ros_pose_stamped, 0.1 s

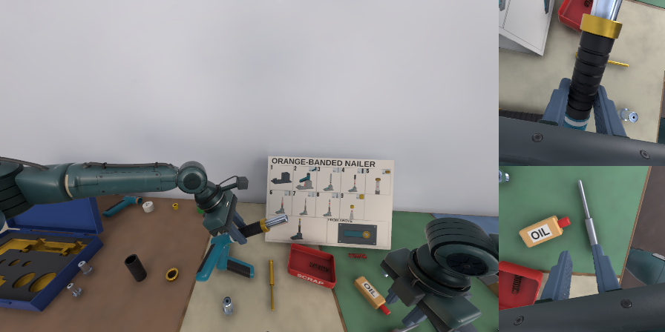R 297 -291 99, -1 -5 -100, -95 -32 2, 26. L 414 53 144, -1 -52 -85, -100 1 0, 29. Base. Camera 120 8 528, 86 8 -50, 9 -100 0
right_pose: {position: {x: 0.2969, y: -0.2912, z: 0.0985}, orientation: {x: 0.813, y: -0.582, z: 0.011, w: 0.020}}
right_gripper: {position: 0.0260}
left_pose: {position: {x: 0.4141, y: 0.0531, z: 0.1445}, orientation: {x: 0.679, y: -0.682, z: 0.191, w: 0.194}}
left_gripper: {position: 0.0288}
base: {forward: 0.0000, left: 0.0000, turn_left: 0.000}

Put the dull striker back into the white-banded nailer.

right_pose: {position: {x: 0.2863, y: -0.3129, z: 0.0750}, orientation: {x: 0.820, y: -0.572, z: 0.003, w: 0.004}}
left_pose: {position: {x: 0.4138, y: 0.0536, z: 0.1454}, orientation: {x: 0.679, y: -0.682, z: 0.189, w: 0.194}}
left_gripper: {position: 0.0004}
base: {forward: -0.0001, left: 0.0000, turn_left: 0.000}
